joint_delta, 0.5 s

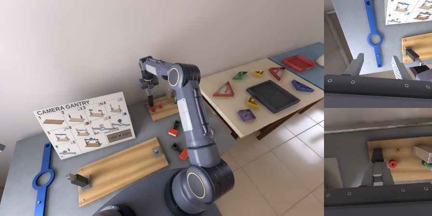R joints -1 60 0 51 -22 70 8, 648 -211 134, 0 0 -100, 1 -100 0, 16. L joints 13 16 -10 77 -16 80 -36, 439 441 322, 0 0 -100, -27 -96 0, 62. Torso joints 502. Base. Camera 43 -30 760, 57 -25 -78, -41 -91 0

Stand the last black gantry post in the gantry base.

R484412518596486503534484 L500499500499500501500500 T499 B500500500
